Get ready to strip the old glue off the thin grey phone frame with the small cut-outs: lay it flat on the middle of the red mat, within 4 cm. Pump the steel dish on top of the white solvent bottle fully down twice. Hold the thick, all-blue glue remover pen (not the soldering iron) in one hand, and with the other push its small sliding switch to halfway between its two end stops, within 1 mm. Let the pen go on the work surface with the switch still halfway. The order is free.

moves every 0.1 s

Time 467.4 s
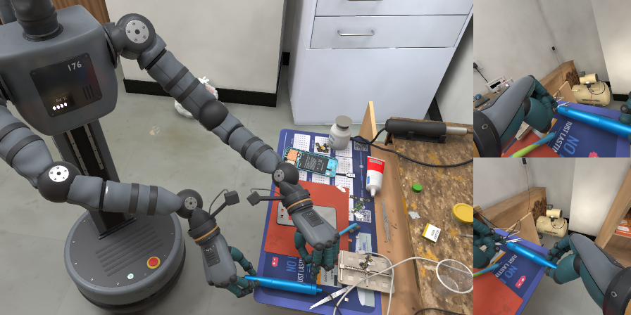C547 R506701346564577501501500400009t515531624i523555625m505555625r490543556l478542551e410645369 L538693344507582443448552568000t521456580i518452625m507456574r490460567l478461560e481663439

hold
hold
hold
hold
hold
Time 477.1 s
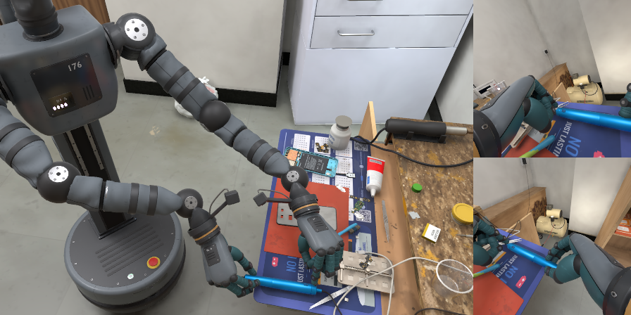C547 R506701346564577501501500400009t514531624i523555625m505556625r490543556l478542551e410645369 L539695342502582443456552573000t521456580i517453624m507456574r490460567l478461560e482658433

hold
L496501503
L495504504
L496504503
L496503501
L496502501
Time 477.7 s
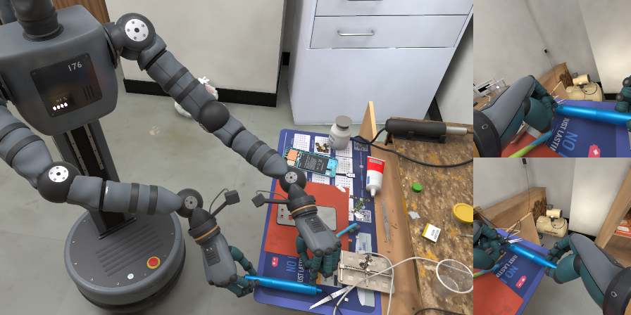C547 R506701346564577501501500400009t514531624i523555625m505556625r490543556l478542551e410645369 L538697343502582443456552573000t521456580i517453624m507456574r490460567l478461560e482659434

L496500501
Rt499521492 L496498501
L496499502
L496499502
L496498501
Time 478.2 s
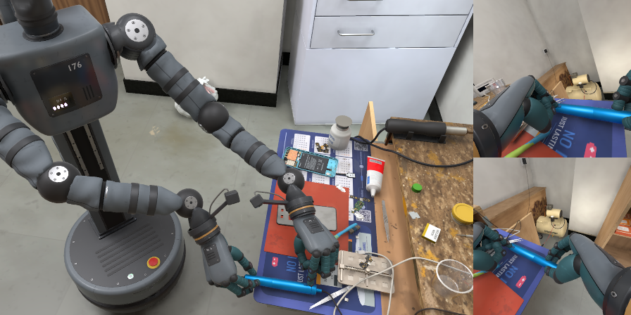C547 R506701346564577501501500400009t514531624i523555625m505556625r490543556l478542551e410645369 L537698343502582443456552573000t521456580i517452624m507456574r490460567l478461560e481660435

hold
hold
L497499501
L496499501
hold
hold
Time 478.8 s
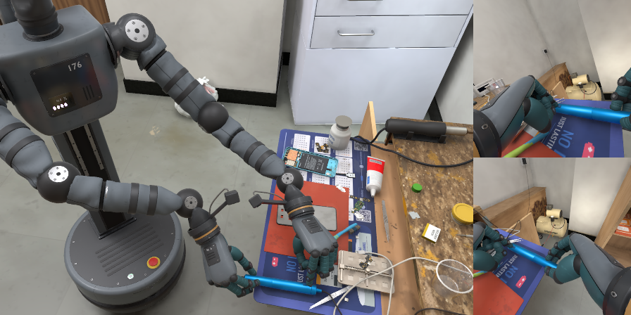C547 R506701346564577501501500400009t514531624i523555625m505556625r490543556l478542551e410645369 L537698343502582443456552573000t521456580i517452625m507456574r490460567l478461560e481661435

hold
L497499501
hold
hold
L497499501
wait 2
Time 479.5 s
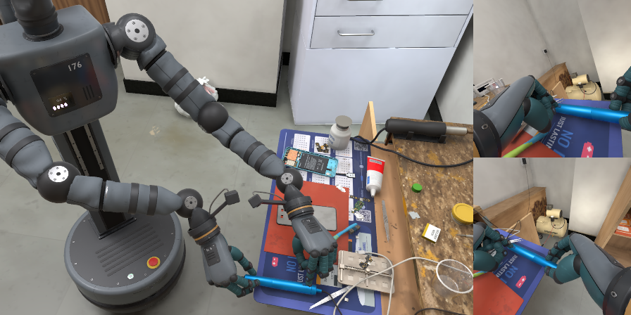C547 R506701346564577501501500400009t514531624i523555625m505556625r490543556l478542551e410645369 L536698343502582443456552573000t521456580i517452625m507456574r490460567l478461560e481661435

hold
hold
Li500499500
hold
hold
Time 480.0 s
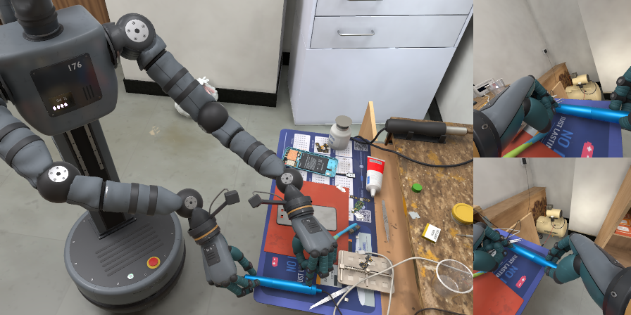C547 R506701346564577501501500400009t514531624i523555625m505556625r490543556l478542551e410645369 L536698343502582443456552573000t521456580i517453624m507456574r490460567l478461560e481661435

Li500498501
hold
Li499497501
Li499499500
hold
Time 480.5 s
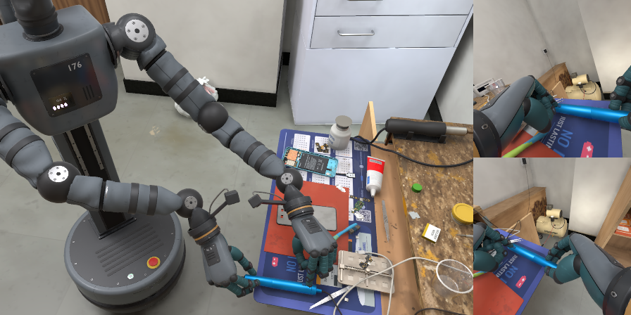C547 R506701346564577501501500400009t514531624i523555625m505556625r490543556l478542551e410645369 L536698343502582443456552573000t521456580i517451625m507456574r490460567l478461560e481661435

hold
Li500498500
Li499497501
Li499497501
Li500503500
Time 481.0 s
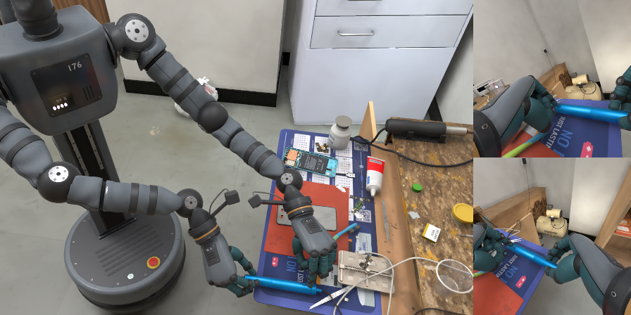C547 R506701346564577501501500400009t514531624i523555625m505556625r490543556l478542551e410645369 L536698343501582443456552573000t521456580i516448626m507456574r490460567l478461560e481661435

hold
hold
Li500502499
hold
hold
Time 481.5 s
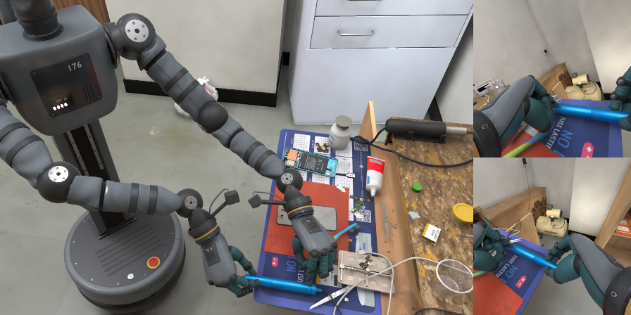C547 R506701346564577501501500400009t514531624i523555625m505556625r490543556l478542551e410645369 L536698343502582443456552573000t521456580i517453624m507456574r490460567l478461560e481661435

hold
Li500500501
hold
Li500499500
Li500499501
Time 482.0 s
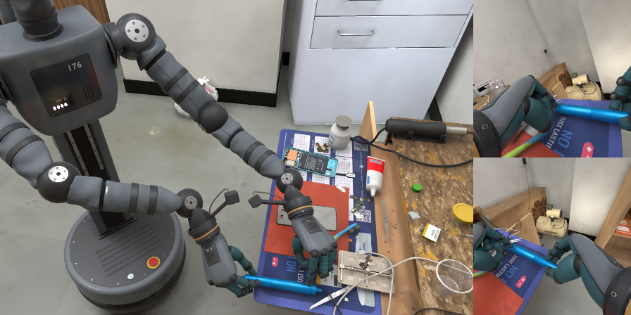C547 R506701346564577501501500400009t514531624i523555625m505556625r490543556l478542551e410645369 L536698343502582443456552573000t521456580i517452624m507456574r490460567l478461560e481661435

L499497502i499497501
L500496502i500499500
L497494503i500501500
L491492503i500499500
L485495504i500499500
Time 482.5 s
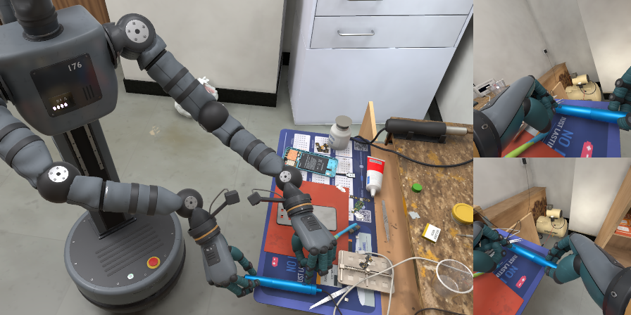C547 R506701346564577501501500400009t514531624i523555625m505556625r490543556l478542551e410645369 L535696344502582443456552573000t521456580i517453624m507456574r490460567l478461560e481662438

L483498504
L487501502
L493503499
L497503499
L499501500
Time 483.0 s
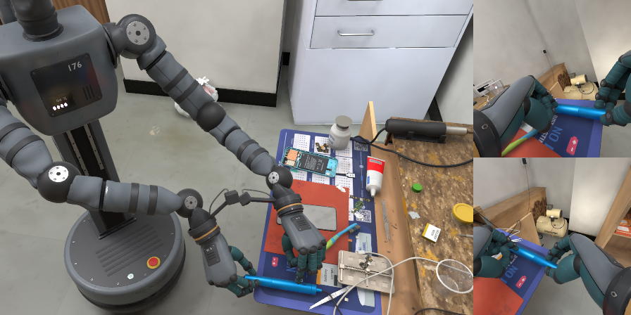C547 R506701346564577501501500400009t514531624i523555625m505556625r490543556l478542551e410645369 L531698345502582443456552573000t521456580i517452624m507456574r490460567l478461560e479666441

L499500500
hold
Li499497501
hold
hold
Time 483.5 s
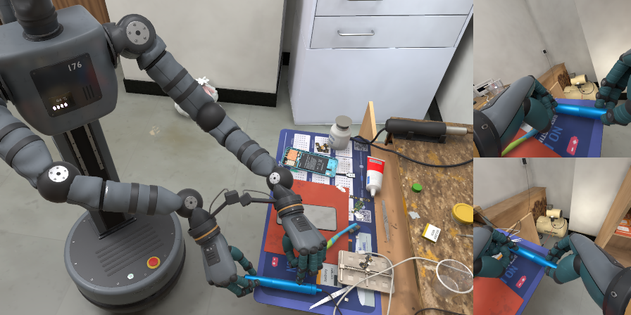C547 R506701346564577501501500400009t514531624i523555625m505556625r490543556l478542551e410645369 L531698344502582443456552573000t521456580i517450625m507456574r490460567l478461560e479665441

Li500498501
L498498500
Li500499500
L499498500i500503499
hold
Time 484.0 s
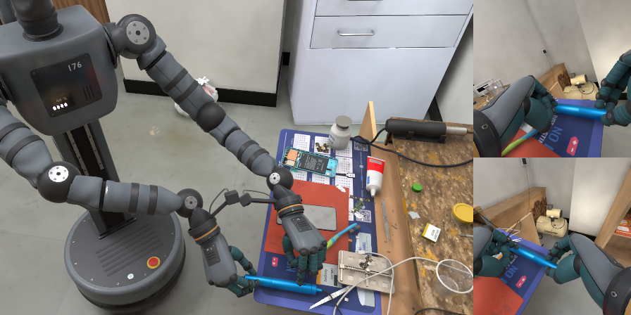C547 R506701346564577501501500400009t514531624i523555625m505556625r490543556l478542551e410645369 L531698344502582443456552573000t521456580i517450625m507456574r490460567l478461560e479665441

Li500502500
Li500502499
Li500501500
Li500499500
Rt500520493i499493497 Li500498501
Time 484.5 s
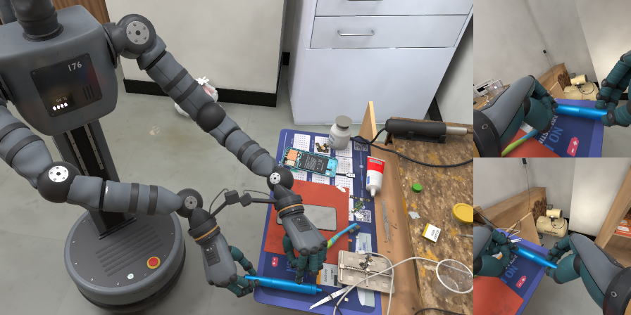C547 R506701346564577501501500400009t514531624i523555625m505556625r490543556l478542551e410645369 L531698344502582443456552573000t521456580i518454624m507456574r490460567l478461560e479665441

hold
hold
hold
L498499500i499499500
hold
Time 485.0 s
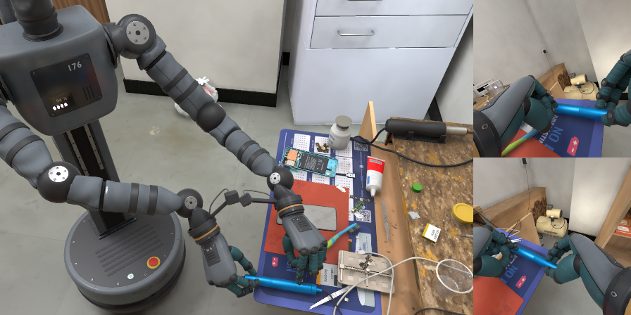C547 R506701346564577501501500400009t514531624i523554624m505556625r490543556l478542551e410645369 L531698344502582443456552573000t521456580i518453624m507456574r490460567l478461560e479665441

Li499498501
hold
hold
hold
hold
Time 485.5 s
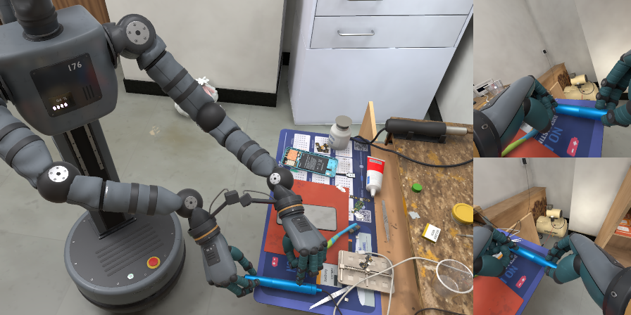C547 R506701346564577501501500400009t514531624i523554624m505556625r490543556l478542551e410645369 L531698344502582443456552573000t521456580i517451625m507456574r490460567l478461560e479665440

Li500501500
hold
hold
hold
Li500499500
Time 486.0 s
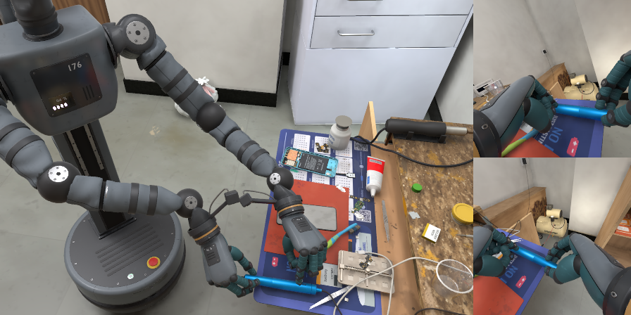C547 R506701346564577501501500400009t514531624i523554624m505556625r490543556l478542551e410645369 L531698344502582443456552573000t521456580i517453624m507456574r490460567l478461560e479665440

hold
hold
L499499501
Li499497501
L499498500
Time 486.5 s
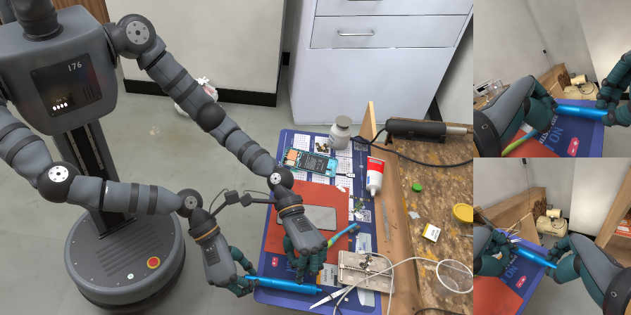C547 R506701346564577501501500400009t514531624i523554624m505556625r490543556l478542551e410645369 L531698344502582443456552573000t521456580i518454624m507456574r490460567l478461560e479665440

L500498500
Li499497501
hold
L499499501
Li499497501
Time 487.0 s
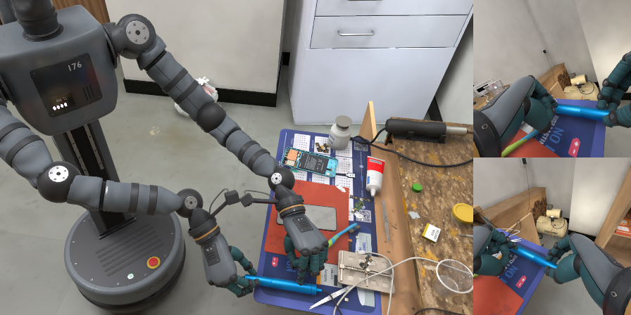C547 R506701346564577501501500400009t515531624i523554624m505556625r490543556l478542551e410645369 L532698344501582443456552573000t521456580i517452625m507456574r490460567l478461560e479665440

hold
hold
hold
L497497501
L496494503
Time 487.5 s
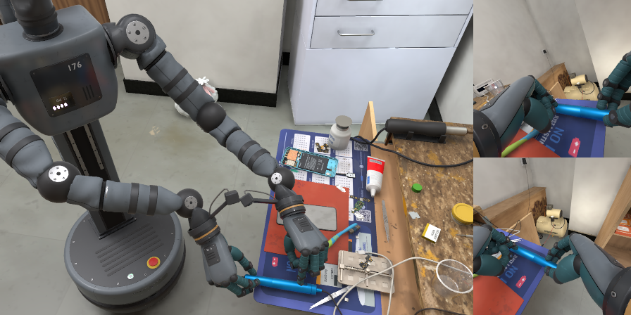C547 R506701346564577501501500400009t515531624i523554624m505556625r490543556l478542551e410645369 L532698344502582443456552573000t521456580i517451625m507456574r490460567l478461560e479665440

L496489509i500499500
L495484516i500502499e506501521
L495480527
L495476536i500502500
L494474541i500502499
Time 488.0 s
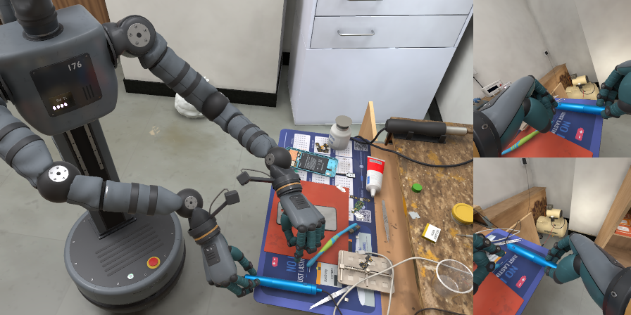C547 R506701346564577501501500400009t515531624i523554624m505556625r490543556l478542551e410645369 L530689356502582443456552573000t521456580i517452624m507456574r490460567l478461560e482666456

L494474542i500502500
L495476539i500501500
L496479533i500501500
L497485524i500499500
L497491515
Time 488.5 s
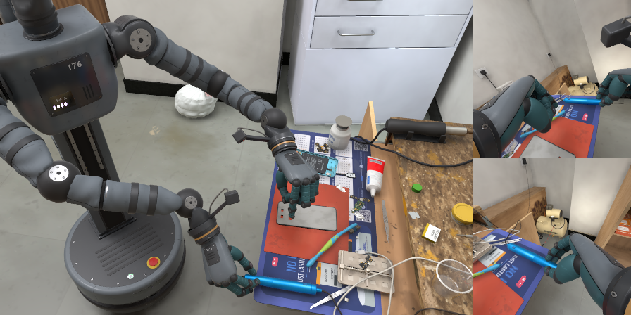C547 R506701346564577501501500400009t515531624i523554624m505556625r490543556l478542551e410645369 L528677374502582443456552573000t521456580i517454624m507456574r490460567l478461560e483663475

hold
L499498502
Li500498501
hold
L498499500
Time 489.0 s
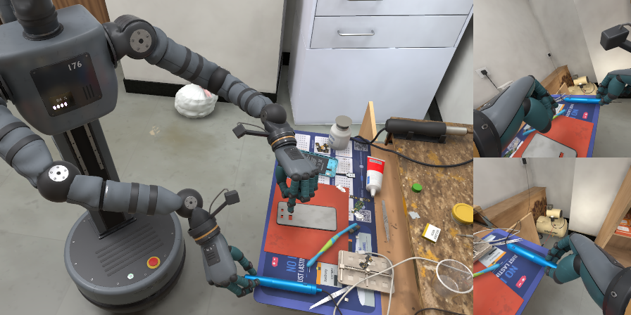C547 R506701346564577501501500400009t515531624i523554624m505556625r490543556l478542551e410645369 L528676376502582443456552573000t521456580i518453624m507456574r490460567l478461560e483662477

hold
Rt499511497i499497499m500493497
Rt501500500i500499500m500499500
Rt500499500i500501500m500501500
Rt500499500i500502500m500502500
Rt499499500i500503500m500502500
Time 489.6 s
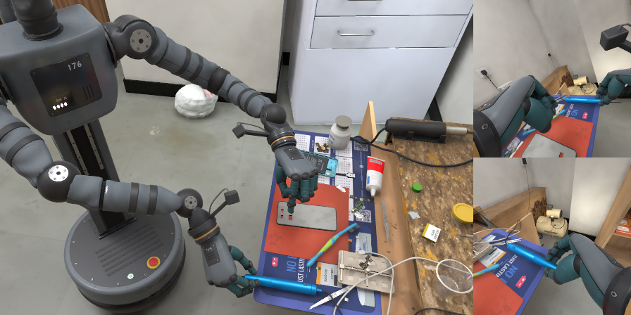C547 R506701346564577501501500400013t515529624i523555624m505557626r490543556l478542551e410645369 L528676376502582443456552573000t521456580i518452625m507456574r490460567l478461560e483662477

Rt500498500i500503500m500503500
Rt500492500i501512501m500511500r500498503l501498502
Rt500490500i500517501m501514500r500499503l500499503
Rt500493500i500513501r500498506l501498505
Rt500498500m501506500r500500504l500500504
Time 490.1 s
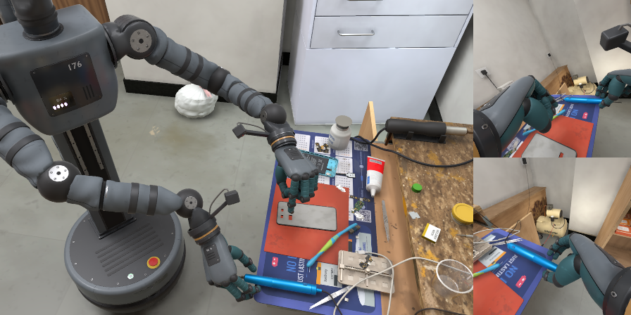C547 R506701346564577501502500400036t515520624i524571625m505571626r490542560l478540554e410645369 L528676376502582443456552573000t521456580i518452625m507456574r490460567l478461560e483662477

Rl500499502
Rr500500502l500500502
R498497500t500501500r500500502
R498493500r500500502l501500502
R497485501r500500502
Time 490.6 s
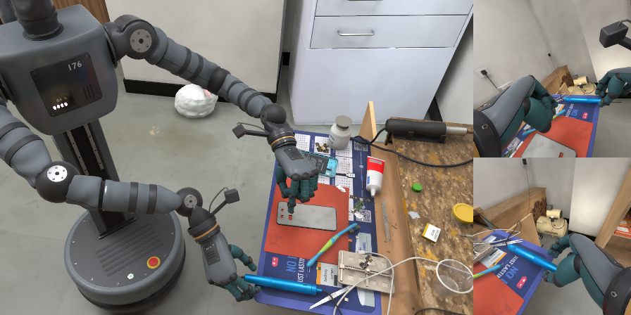C547 R506699346564577501502500400037t515520624i523572626m506573626r490541564l478540558e410644369 L528676376502582443456552573000t521456580i518452625m507456574r490460567l478461560e483662477

R495476502m501500500
R489471504r500499501l500500501
R479470508r500499501
R474472511l500499501
R474476511e483482479
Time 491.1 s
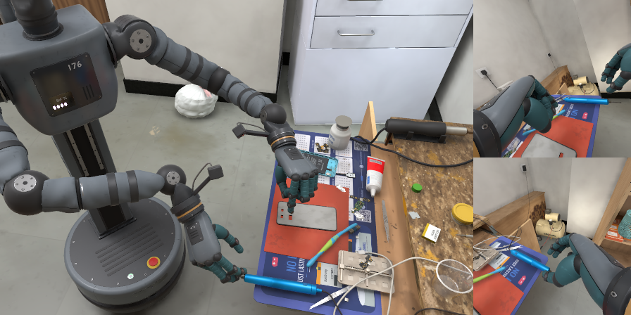C547 R497684350564577501501500400037t515521624i523572626m507573626r490540566l478539560e402638357 L528676376502582443456552573000t521456580i518452625m507456574r490460567l478461560e483662477

R479482509e489483485
R486489505
R492494503
hold
hold
hold
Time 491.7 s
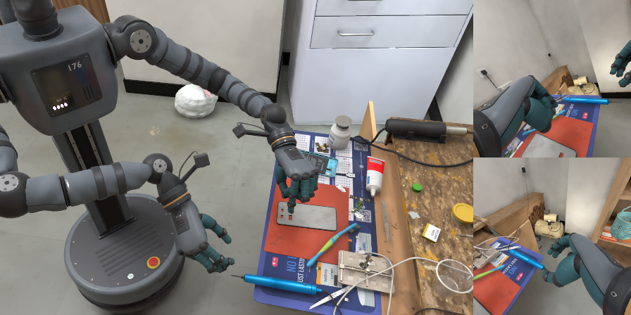C547 R492680351564577501502500400037t515521624i523572626m507573626r490540566l478539560e398633352 L528676376502582443456552573000t521456580i518452625m507456574r490460567l478461560e483662477

hold
hold
hold
R500500500
hold
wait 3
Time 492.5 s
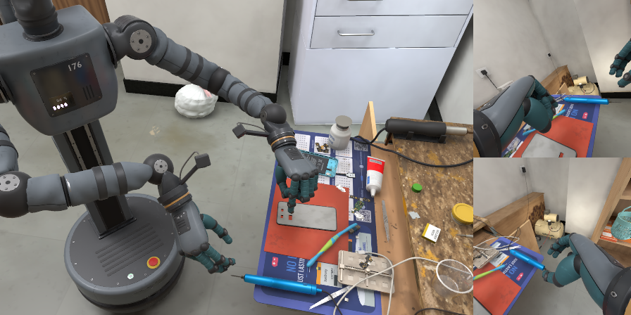C547 R492680351564577501502500400037t515521624i523572626m507573626r490540566l478539560e399633353 L528676376502582443456552573000t521456580i518452625m507456574r490460567l478461560e483662477

hold
hold
hold
hold
hold
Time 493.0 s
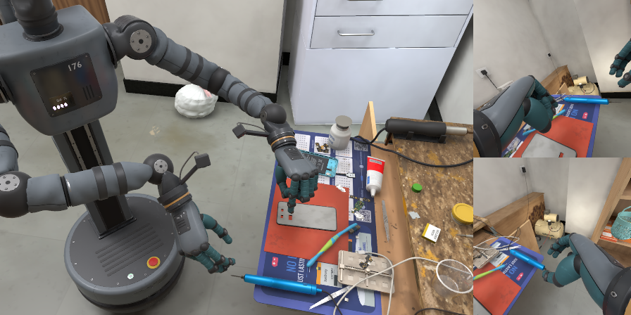C547 R492680351564577501502500400037t515521624i523572626m507573626r490540566l478539560e399633353 L528676376502582443456552573000t521456580i518452625m507456574r490460567l478461560e483662477

done
